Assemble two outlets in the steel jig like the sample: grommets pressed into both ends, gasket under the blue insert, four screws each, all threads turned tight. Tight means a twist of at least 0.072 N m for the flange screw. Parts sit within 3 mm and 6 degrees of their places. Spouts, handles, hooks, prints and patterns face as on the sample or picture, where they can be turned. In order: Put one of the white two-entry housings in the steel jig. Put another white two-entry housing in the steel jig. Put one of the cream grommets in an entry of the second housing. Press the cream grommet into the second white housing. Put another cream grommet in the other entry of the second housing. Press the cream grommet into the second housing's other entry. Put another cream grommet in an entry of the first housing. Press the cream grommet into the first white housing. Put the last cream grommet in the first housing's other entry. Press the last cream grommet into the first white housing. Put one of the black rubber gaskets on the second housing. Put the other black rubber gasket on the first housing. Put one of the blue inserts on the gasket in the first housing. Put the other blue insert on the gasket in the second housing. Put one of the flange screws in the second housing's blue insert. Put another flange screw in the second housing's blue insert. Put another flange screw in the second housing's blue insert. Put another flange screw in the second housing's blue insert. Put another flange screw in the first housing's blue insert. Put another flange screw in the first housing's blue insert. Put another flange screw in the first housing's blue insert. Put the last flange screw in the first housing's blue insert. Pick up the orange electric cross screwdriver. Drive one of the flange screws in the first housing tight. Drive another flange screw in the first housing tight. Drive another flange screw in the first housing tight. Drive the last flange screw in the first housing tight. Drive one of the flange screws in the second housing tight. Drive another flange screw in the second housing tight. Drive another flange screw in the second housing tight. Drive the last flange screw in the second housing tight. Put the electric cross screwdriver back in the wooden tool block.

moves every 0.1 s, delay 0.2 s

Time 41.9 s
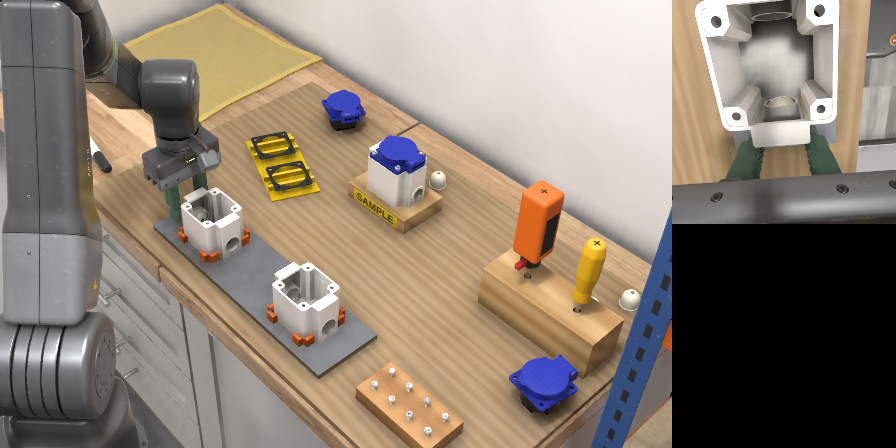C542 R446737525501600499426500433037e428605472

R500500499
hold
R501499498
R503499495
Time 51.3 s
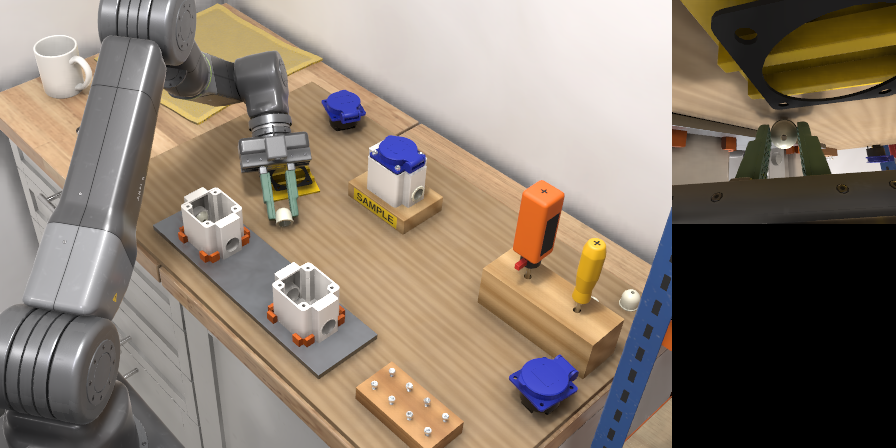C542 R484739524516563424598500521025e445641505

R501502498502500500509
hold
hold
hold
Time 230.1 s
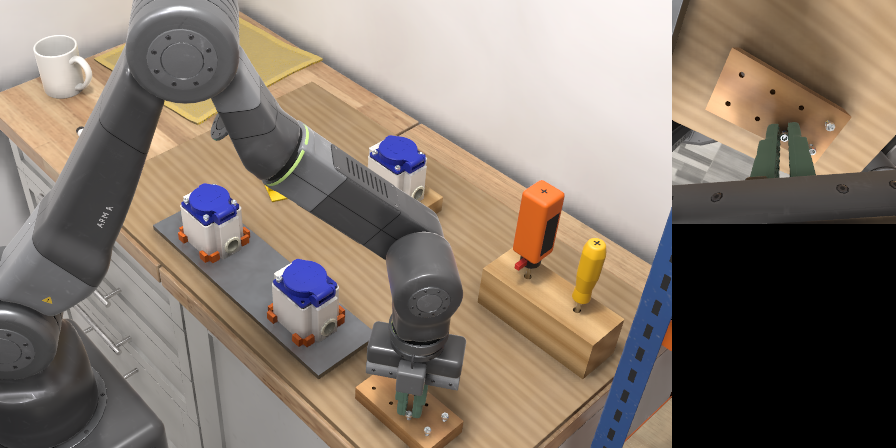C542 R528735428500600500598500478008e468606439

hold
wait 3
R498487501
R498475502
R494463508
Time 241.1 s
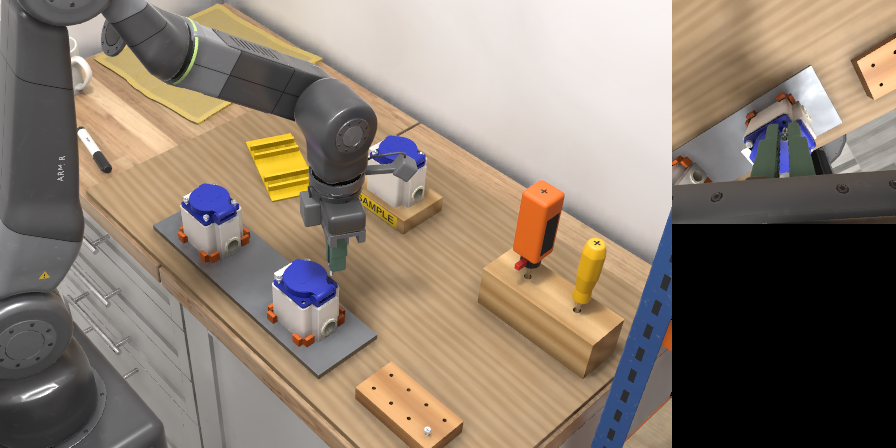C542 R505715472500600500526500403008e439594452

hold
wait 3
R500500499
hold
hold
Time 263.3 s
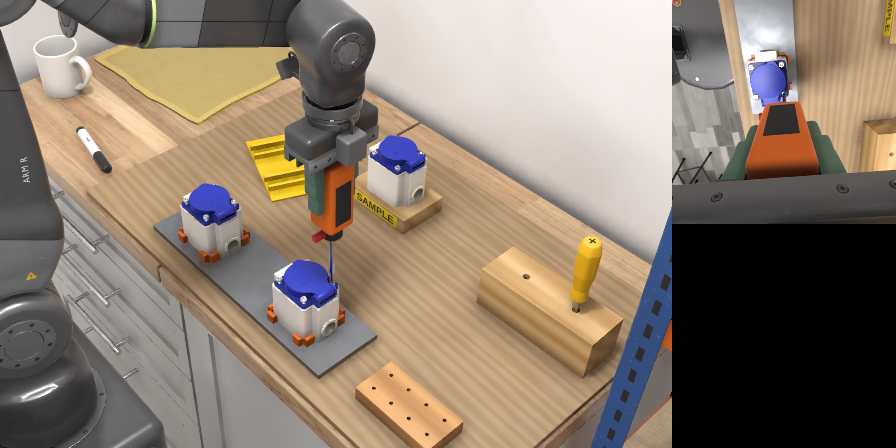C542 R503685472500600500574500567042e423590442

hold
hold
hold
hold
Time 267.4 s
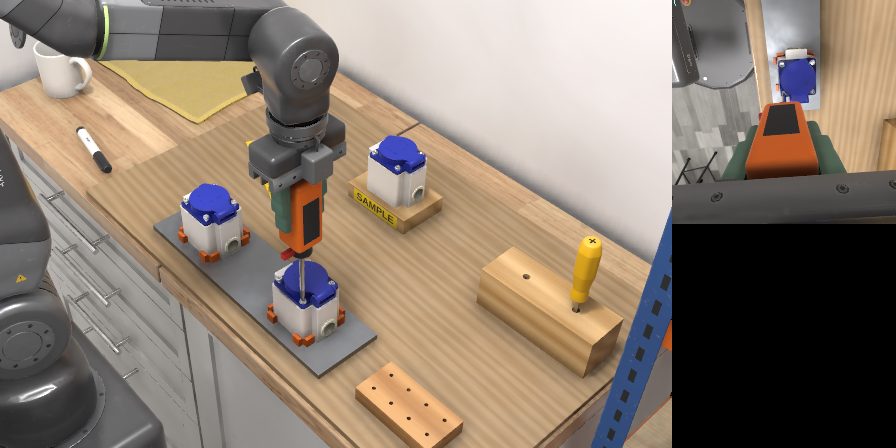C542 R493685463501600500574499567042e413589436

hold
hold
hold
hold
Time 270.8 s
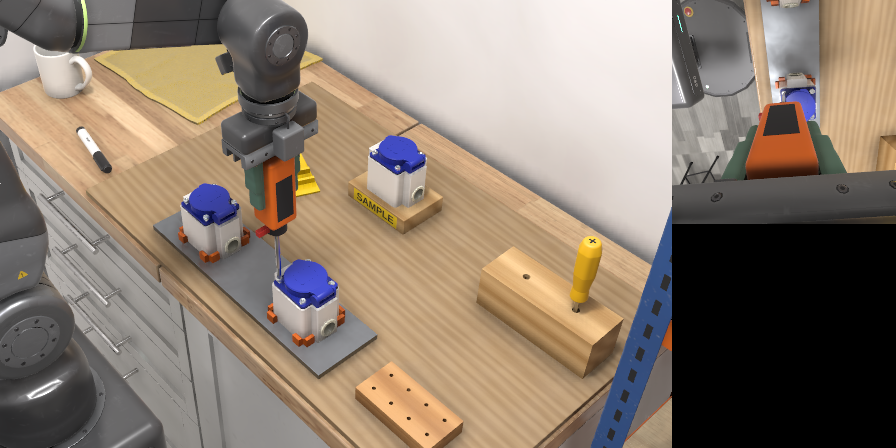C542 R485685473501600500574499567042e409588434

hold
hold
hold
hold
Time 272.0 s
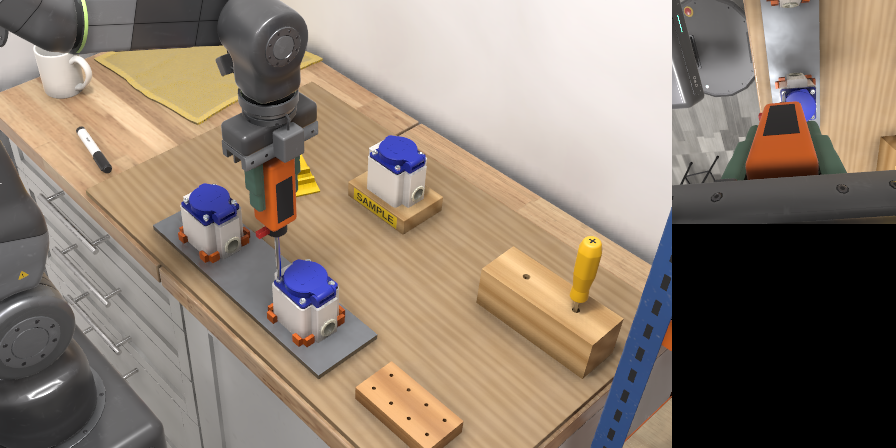C542 R485685473501600500574499567042e410589434

hold
hold
hold
hold
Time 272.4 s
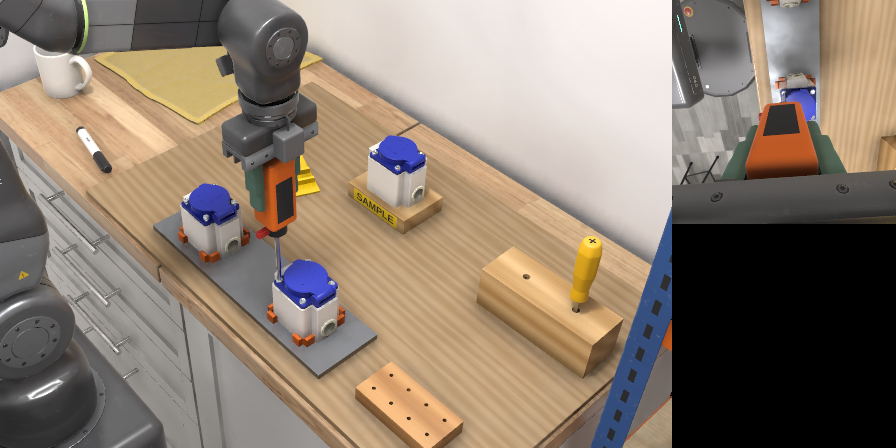C542 R485685473501600500574499567042e410589434

hold
hold
hold
hold
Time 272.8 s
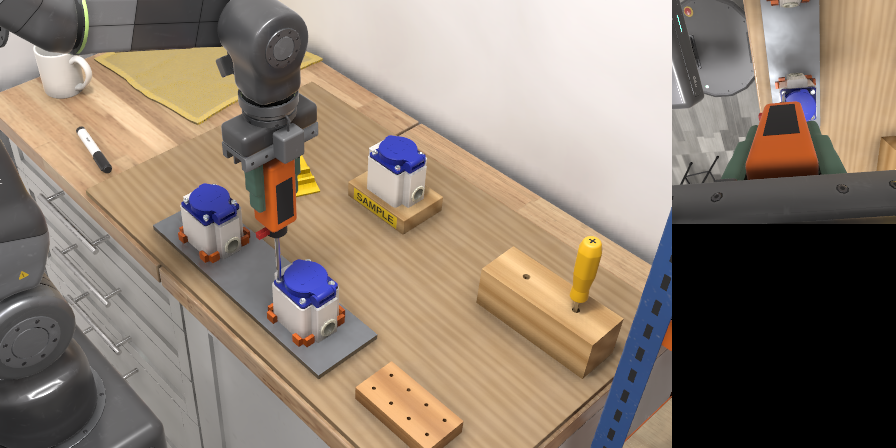C542 R485685473501600500574499567042e410589434

hold
hold
hold
hold
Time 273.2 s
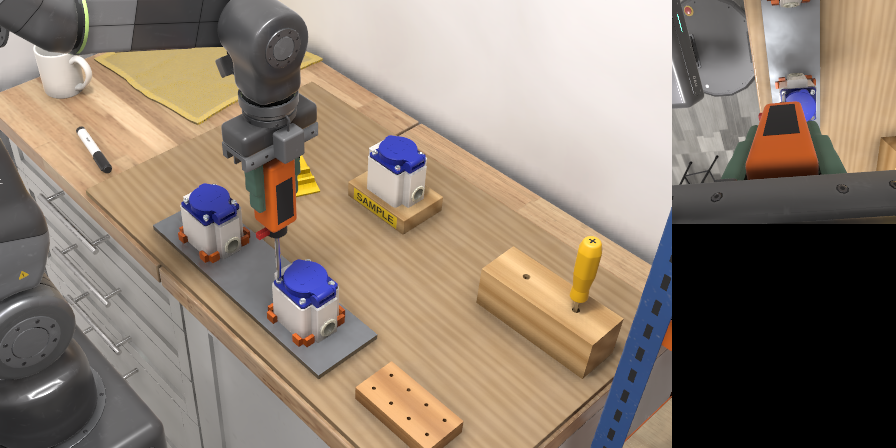C542 R485686473501600500574499567042e410589434

hold
hold
hold
R499502500
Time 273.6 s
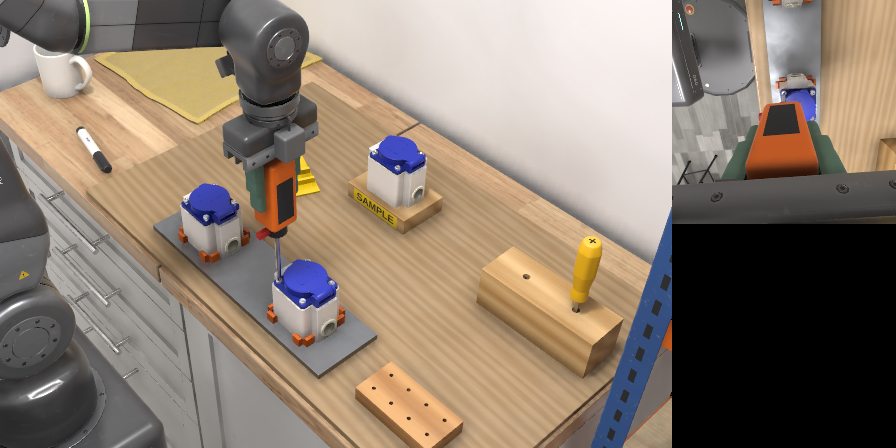C542 R485685473501600500573500568042e410589434

R499499500500501501500
R499498500500494501500
R499497500500488501500
R499490500500490501500
R500484500
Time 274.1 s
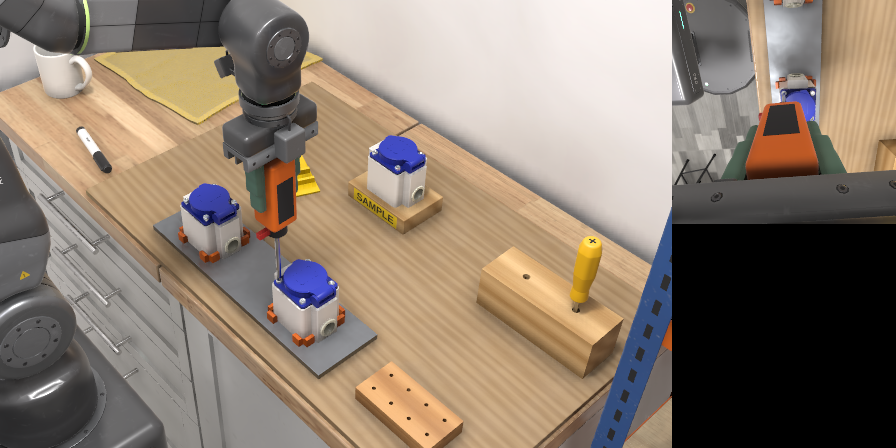C542 R485685473501600500570500571042e410589434

R502485502501500500500
R505490505501502500500
R513495511500506500500
R520499517500509500500
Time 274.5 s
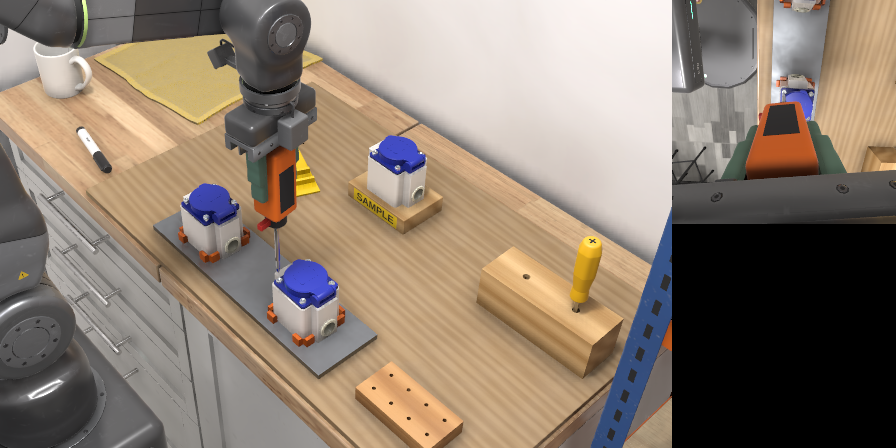C542 R485681473500600500564500577042e409589433

R520501517500509499500
R515501513500507499500
R508504507
R503509503500501500500
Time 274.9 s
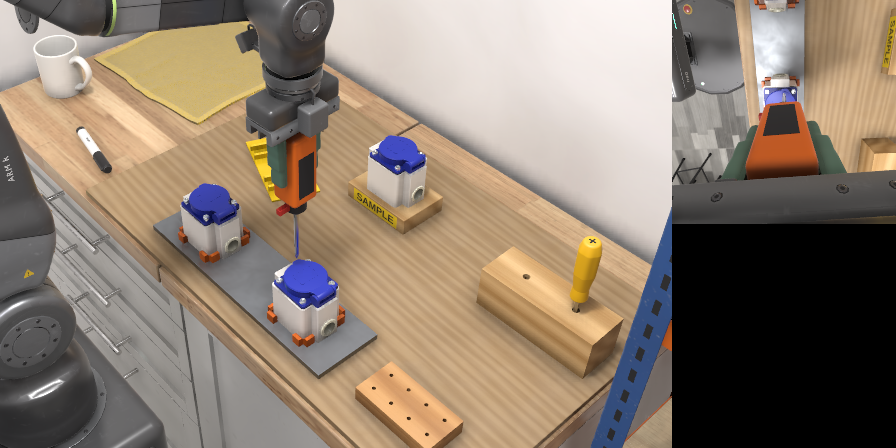C542 R492680479500600500572500570042e415589439

R500511500
R499509500
R499508500
R499509500
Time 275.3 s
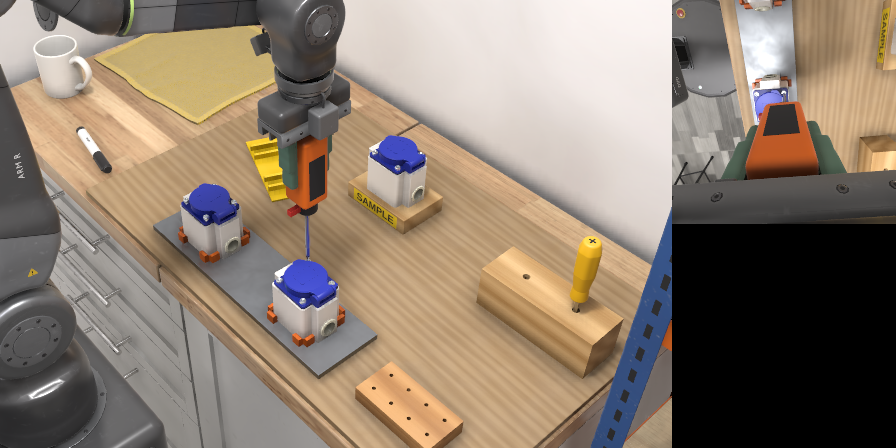C542 R495684481500600500574500567042e419589441

R499510500
hold
hold
hold
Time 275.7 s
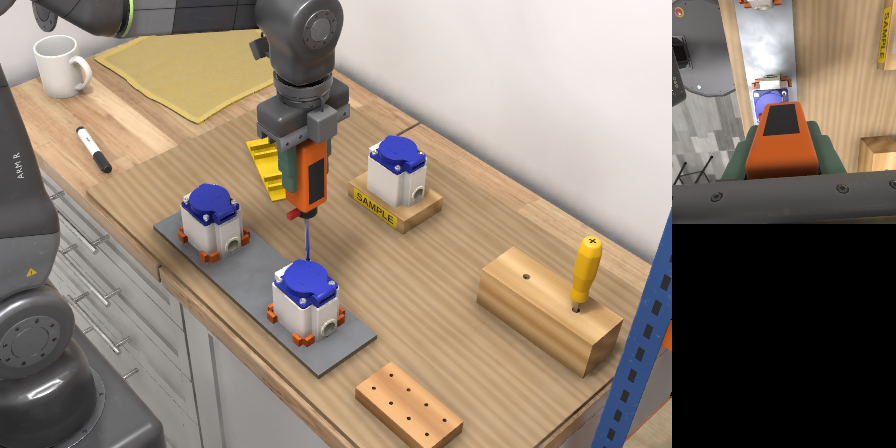C542 R494684481501600500574499567042e419589442

hold
hold
hold
hold
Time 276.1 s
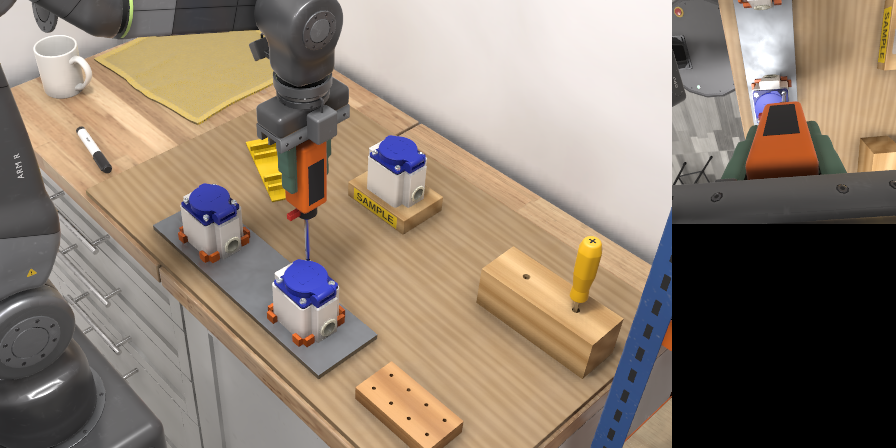C542 R494685481501600500574499567042e419589442

hold
hold
hold
hold
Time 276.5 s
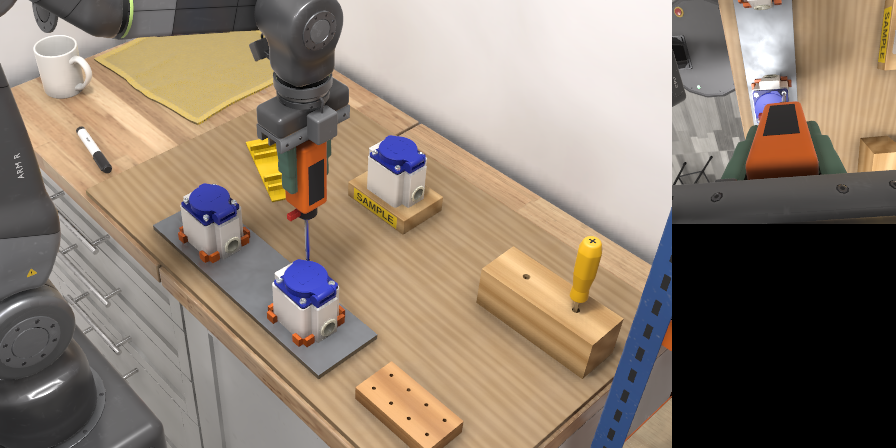C542 R494685481501600500574499567042e419589442

hold
hold
hold
hold
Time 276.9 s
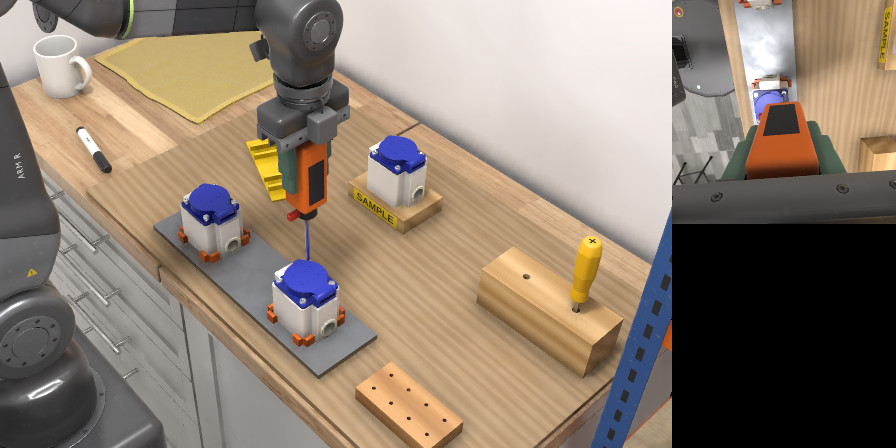C542 R494685481501600500574499567042e419589442

hold
hold
hold
hold
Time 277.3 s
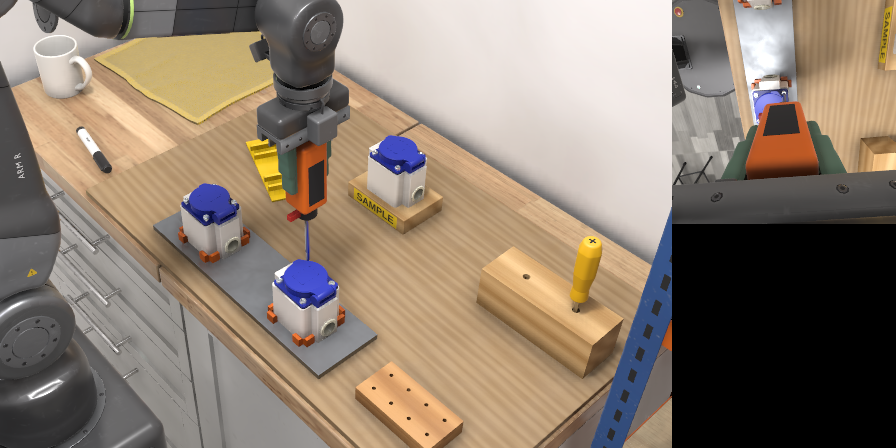C542 R495685481501600500574499567042e419589442

hold
hold
hold
hold
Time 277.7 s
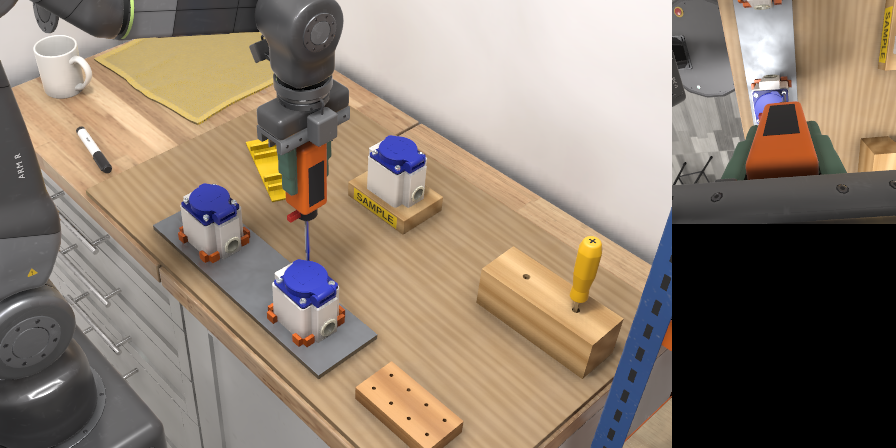C542 R495685481501600500574499567042e419589442

hold
hold
hold
hold
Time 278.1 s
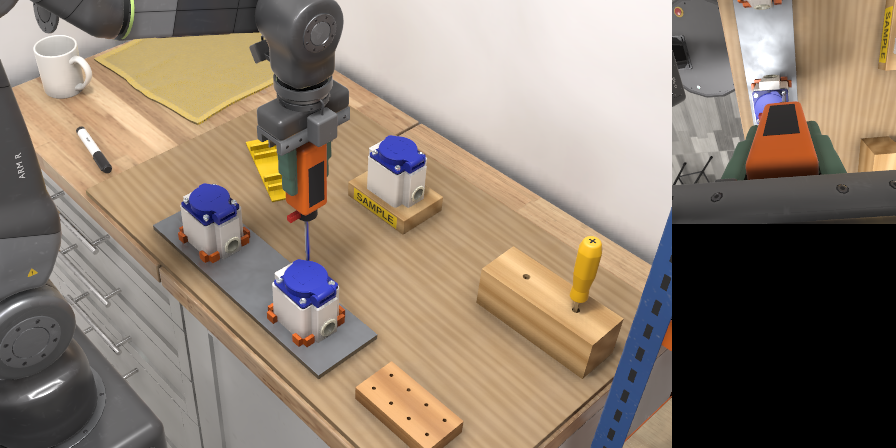C542 R495686481501600500574499567042e419589442

hold
hold
hold
hold
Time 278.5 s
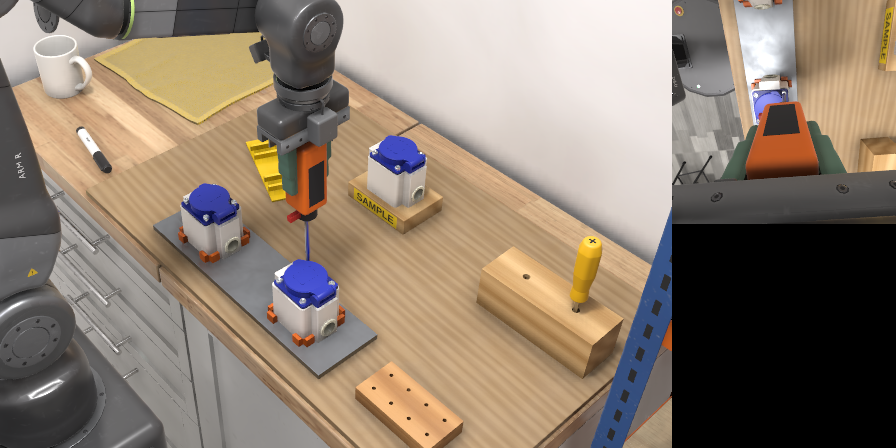C542 R495686481501600500573499568042e419589442

hold
hold
hold
R499502499
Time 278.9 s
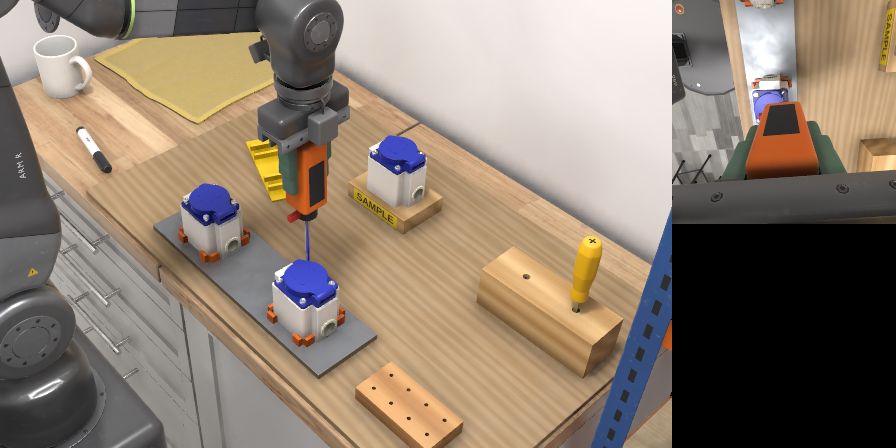C542 R495686481501600500573500569042e419589442

R499499499
R499498500500494501500
R499496500500488501500
R499486500500490501500
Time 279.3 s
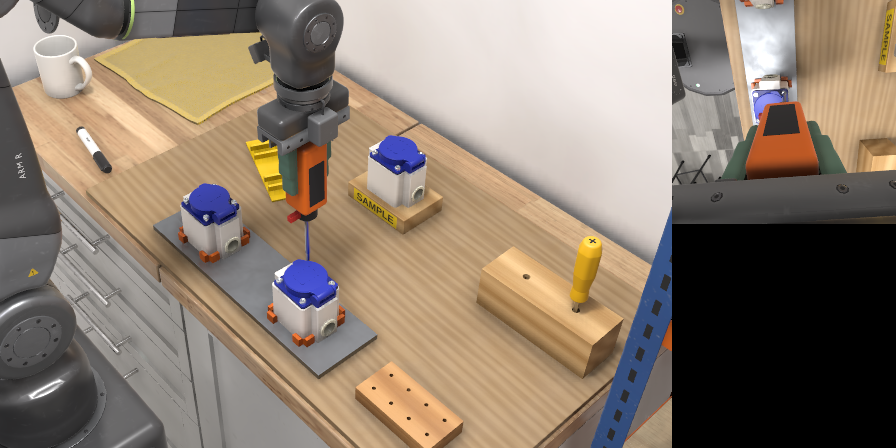C542 R495686481501600500572499569042e419589442

R498476500
R492471503500500499500
R484472508500502499500
R473480516500503500500
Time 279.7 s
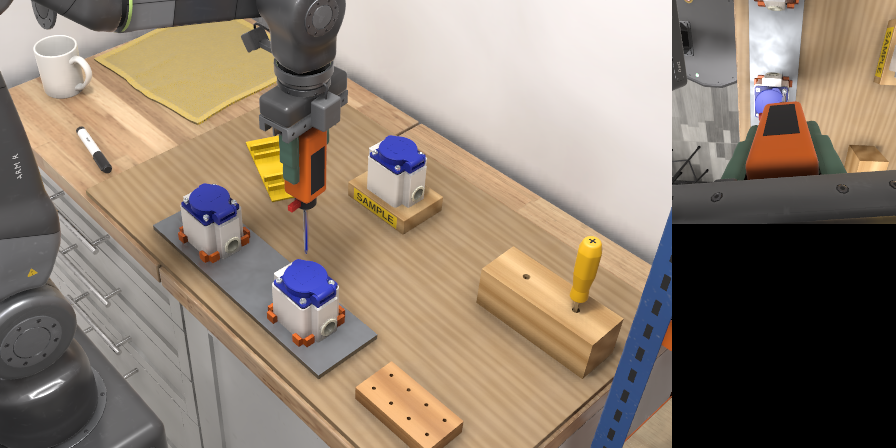C542 R494681481500600500564500577042e418589441

R464490521500504500500
R457496525500504500500
R454497527501505501500
R453498527501505501500
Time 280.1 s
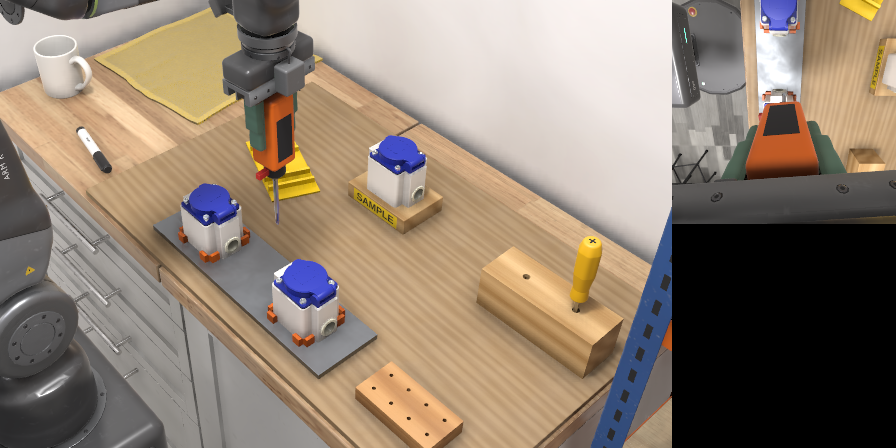C542 R482672489501600499567500574042e411589436

R455499526500505501500
R462504522500504500500
R470511518500504500500
R482518511
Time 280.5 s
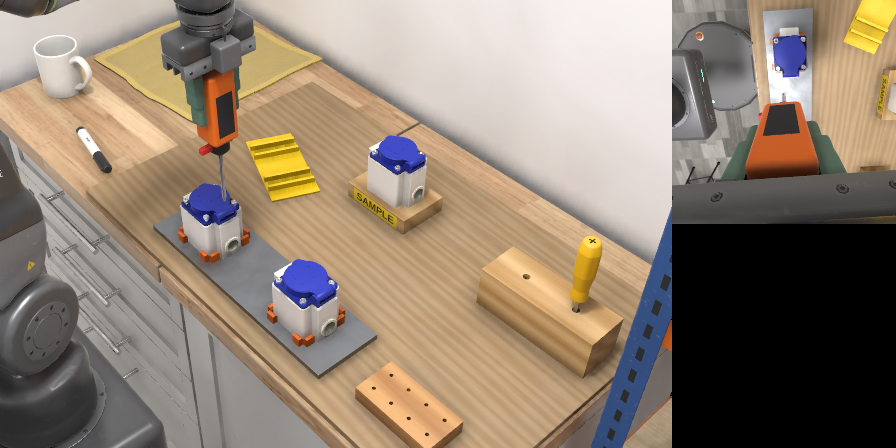C542 R463672500501600500572500569042e407589431

R492521505
R498514501
hold
hold
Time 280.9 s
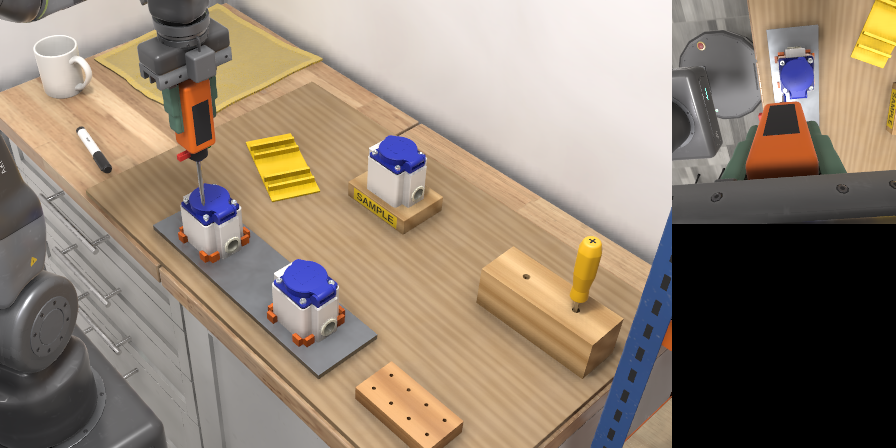C542 R456679504501600499574500567042e408589432

R500499499
hold
hold
hold
R500500499
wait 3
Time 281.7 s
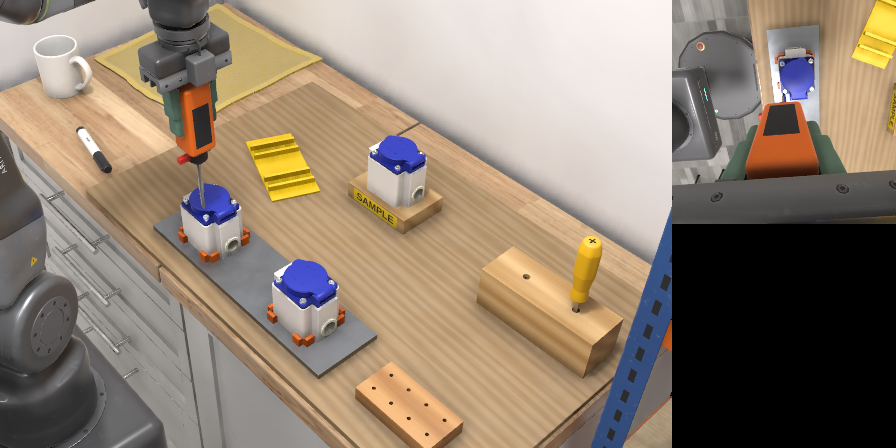C542 R456680504501600500574500567042e408589432

R501505500
R502510500501500500500
R501511500
R500509499
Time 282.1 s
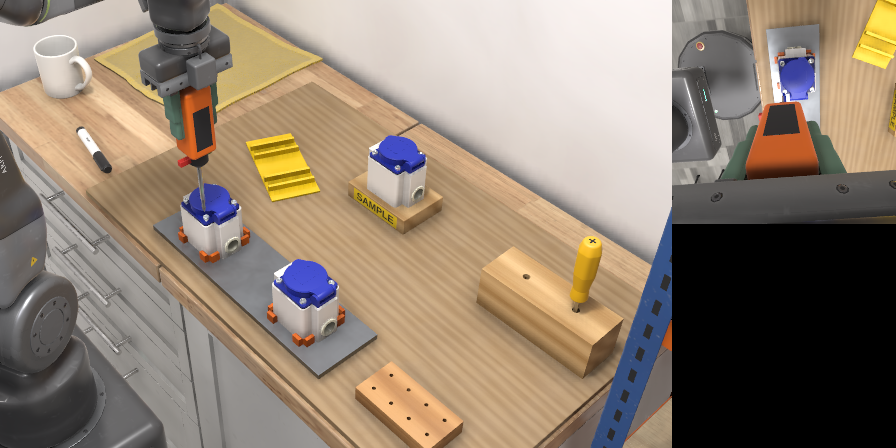C542 R456682504500600500574500567042e408589432

R500509499
R500510500
hold
hold
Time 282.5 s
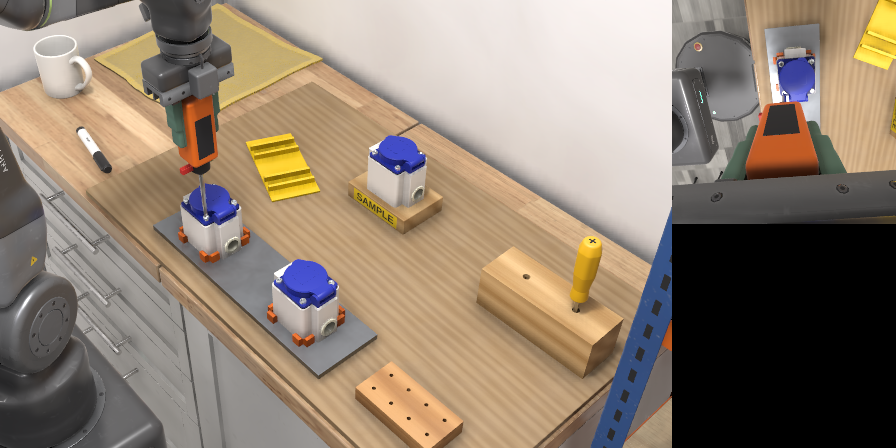C542 R457684504501600500574499567042e409588434

hold
R500510500
hold
hold
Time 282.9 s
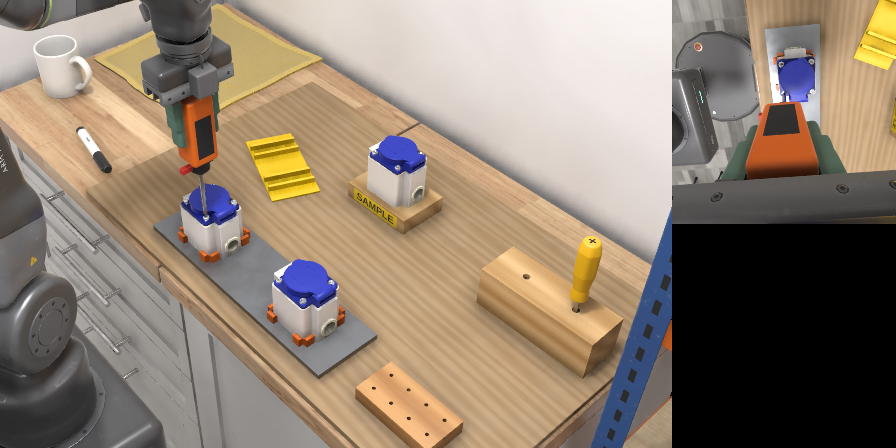C542 R456684504501600500574499567042e409589434

hold
hold
hold
hold
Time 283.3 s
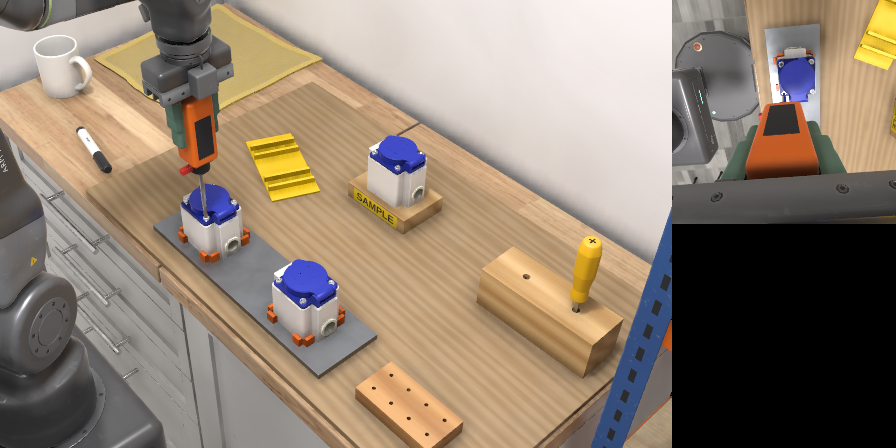C542 R456685504501600500574499567042e409589434

hold
hold
hold
hold
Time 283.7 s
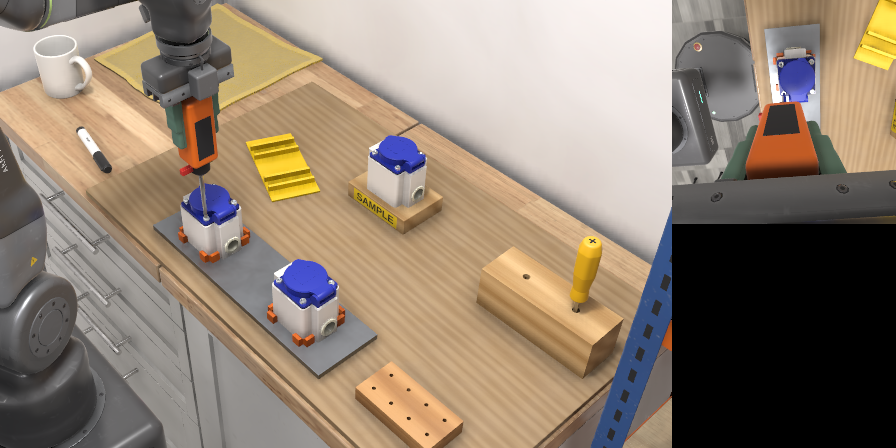C542 R456685504501600501574499567042e409589434

hold
hold
hold
hold
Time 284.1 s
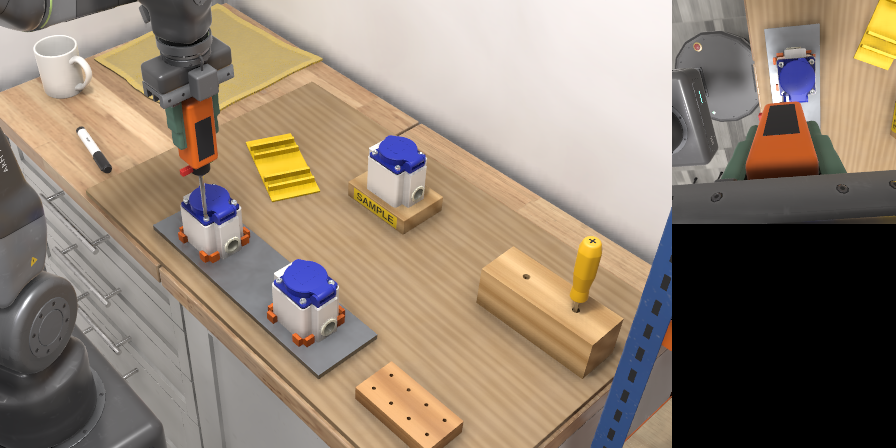C542 R456685504501600501574499567042e409589434

hold
hold
hold
hold
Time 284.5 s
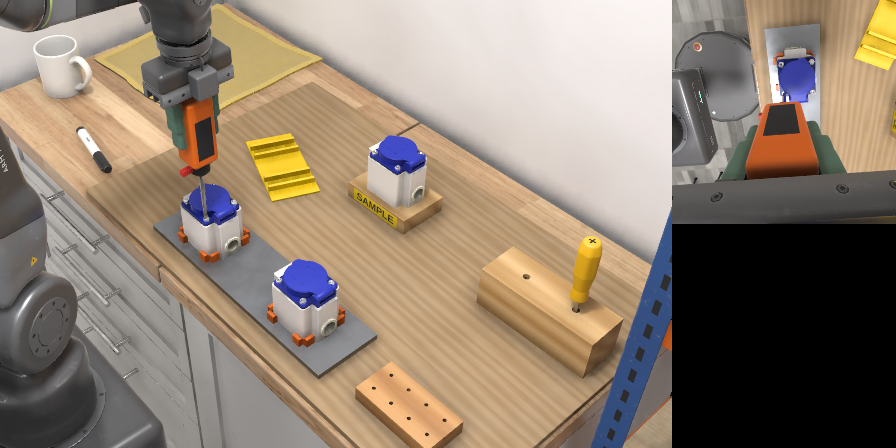C542 R456685504501600501574499567042e409589434

hold
hold
hold
hold
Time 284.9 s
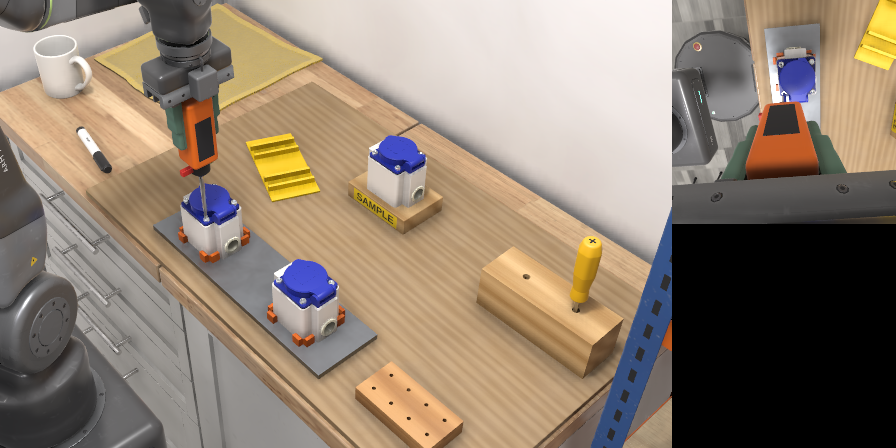C542 R456686504501600500574499567042e409589434

hold
hold
hold
hold
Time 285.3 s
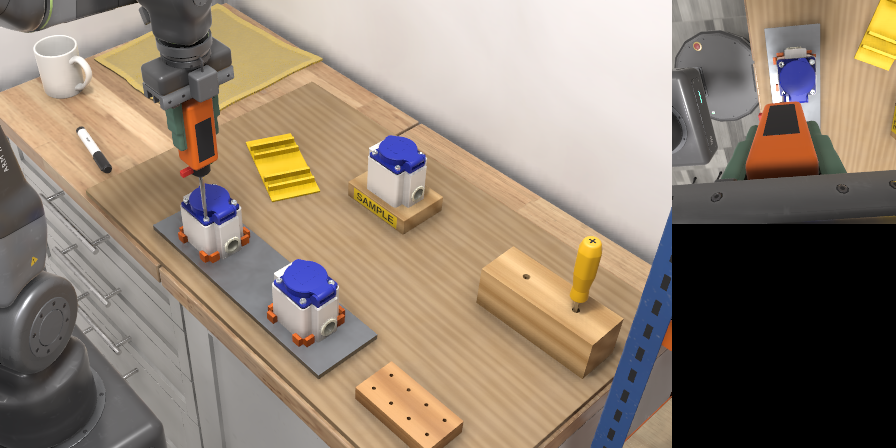C542 R456686504501600500574499567042e409589434

hold
hold
hold
hold
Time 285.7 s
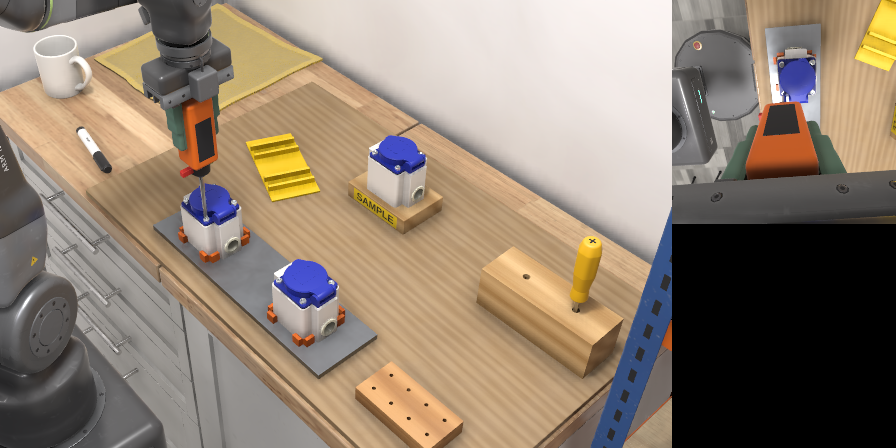C542 R456686504501600500573499568042e409589434

R500502500
R500500500500501500500
R500499500500494500500
R500497500500487500500
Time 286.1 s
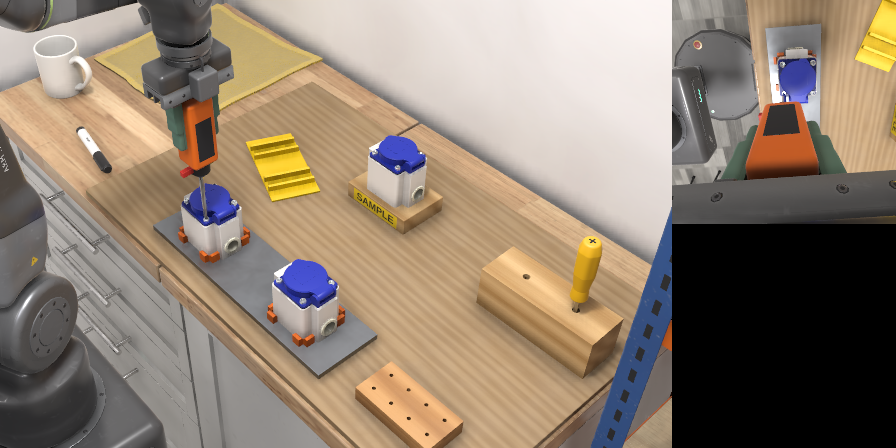C542 R456686504501600500573499569042e409589434

R500491500500490500500
R500484500
R498485501
R495490505500502500500
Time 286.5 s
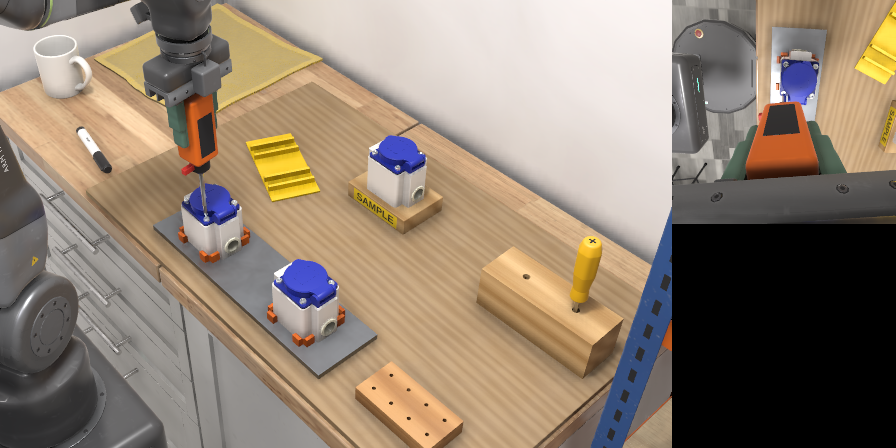C542 R456683504501600500564500577042e409589433

R488495513500506500500
R483498519500509500500
R483500519500509500500
R486502515501507501500
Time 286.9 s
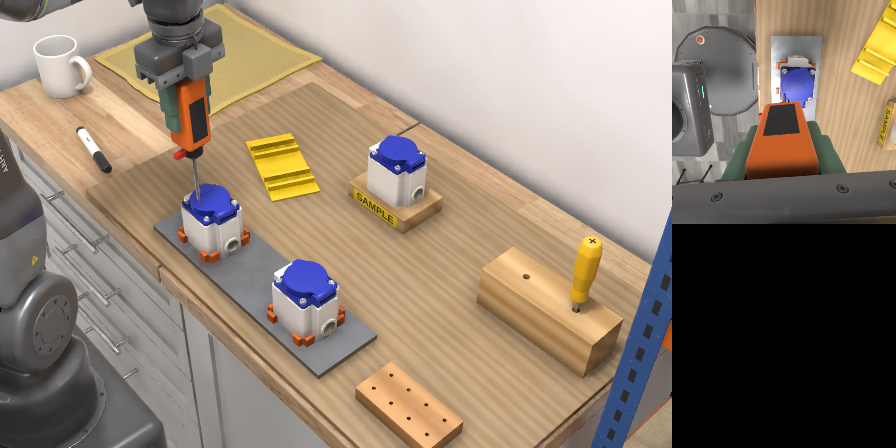C542 R453680508501600500568499573042e409589433

R492506508
R497509503500501500500
R499510500
R500510500
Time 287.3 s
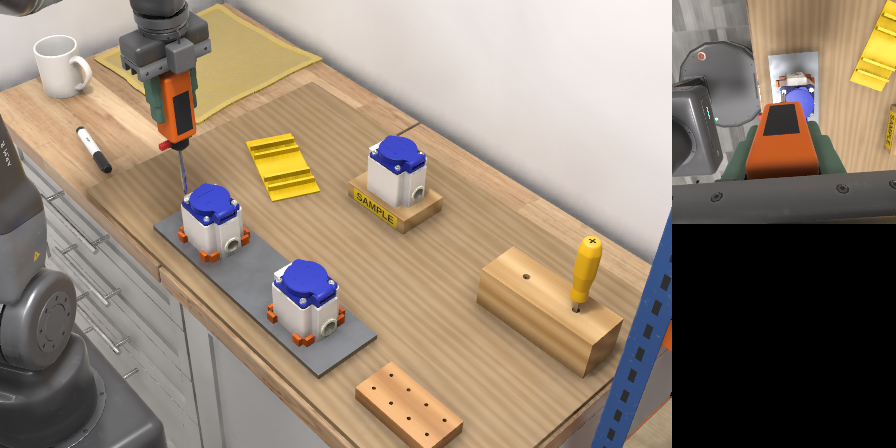C542 R448681513500600501574499567042e410589436

R500509499
R500510499
hold
hold
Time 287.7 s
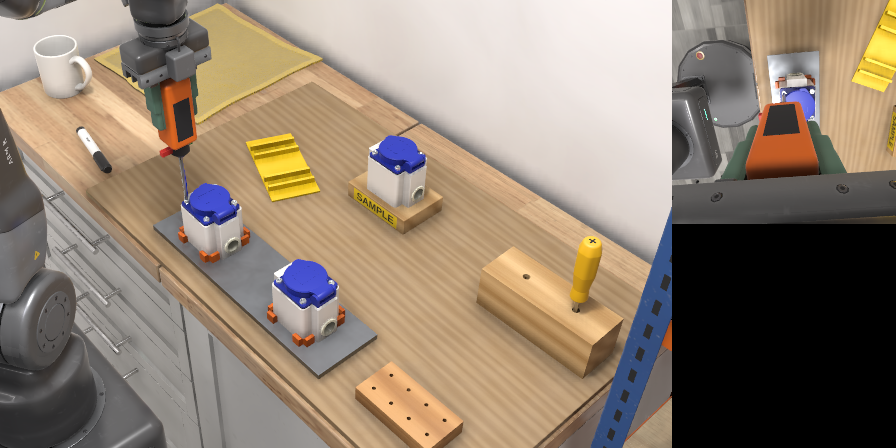C542 R448684513501600500574499567042e410589438

hold
hold
hold
hold
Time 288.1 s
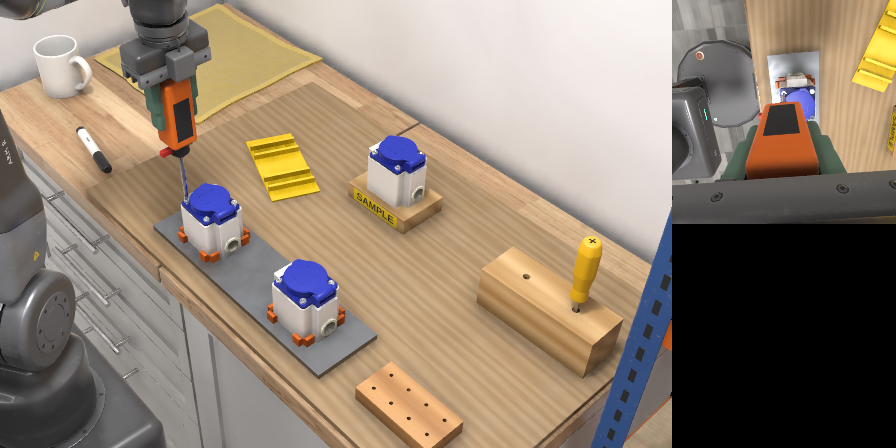C542 R448684513501600500574499567042e410589438

hold
hold
hold
hold
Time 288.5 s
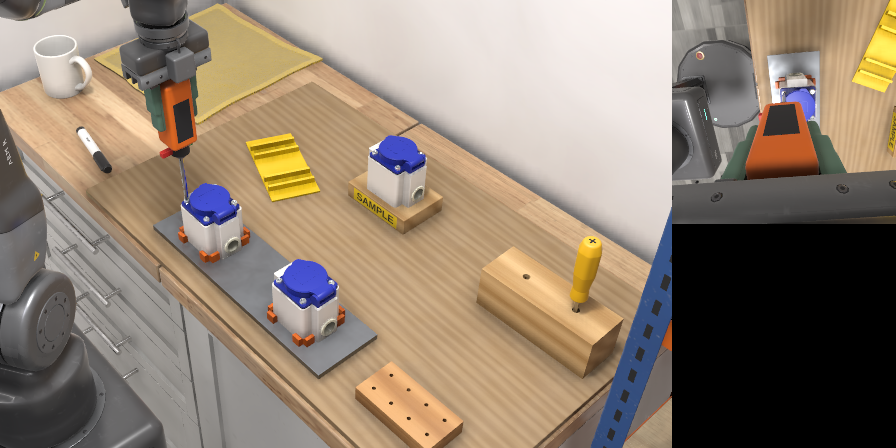C542 R448685513501600500574499567042e410589438

hold
hold
hold
hold
